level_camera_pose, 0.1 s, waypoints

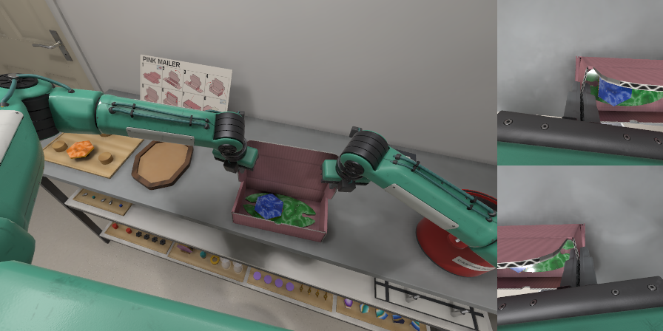R 243 548 400, 5 95 31, 100 -2 -9, 2. L -25 546 460, 9 95 31, 93 2 -36, 2. Base. Head 12 49. Camera 1522, 0 76 65, 100 0 0
R561637350505595531600498491002 L494637365509595531593502464002 B500500500 E500500

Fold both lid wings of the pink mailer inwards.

R558639348510591540595503470000 L495638362508591541599498485000 E501500
